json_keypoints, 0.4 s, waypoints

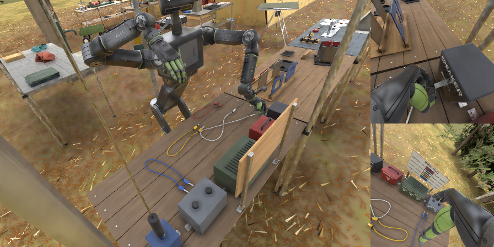R 345 -338 467, 0 0 -100, 100 0 0, 96, tips 15 -12 123, 21 106 124, 4 106 125, -13 107 122, -28 104 102. L 558 148 35, 51 -22 -83, 1 -97 26, 0, tips 18 -40 106, 19 -56 109, 7 -45 63, -10 -43 56, -22 -42 51. Base. Camera 923 -808 827, -58 49 -65, 71 69 -11
{"right": {"points": [345.8, -337.9, 587.3, 287.5, -337.6, 467.4, 403.5, -337.6, 467.1], "thumb": [14.9, -12.0, 123.1], "index": [21.1, 105.7, 124.2], "middle": [3.9, 106.3, 125.3], "ring": [-12.6, 106.7, 121.6], "little": [-28.2, 104.4, 102.2]}, "left": {"points": [496.9, 174.9, 134.4, 558.5, 138.7, 37.4, 558.4, 158.0, 32.2], "thumb": [17.9, -39.5, 105.9], "index": [19.0, -56.0, 108.7], "middle": [6.5, -44.7, 62.6], "ring": [-10.4, -42.9, 55.9], "little": [-21.8, -41.5, 51.0]}, "base": [0.0, 0.0, 0.000]}

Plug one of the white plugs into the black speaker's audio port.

{"right": {"points": [345.5, -337.7, 587.7, 287.2, -337.4, 467.9, 403.2, -337.4, 467.6]}, "left": {"points": [498.9, 173.9, 135.4, 560.7, 137.5, 38.7, 560.7, 156.8, 33.4], "thumb": [18.8, -48.9, 100.1], "index": [21.1, -42.2, 101.0], "middle": [6.5, -44.4, 63.3], "ring": [-10.6, -43.0, 55.8], "little": [-21.3, -41.3, 51.3]}, "base": [-0.4, 0.0, 0.000]}
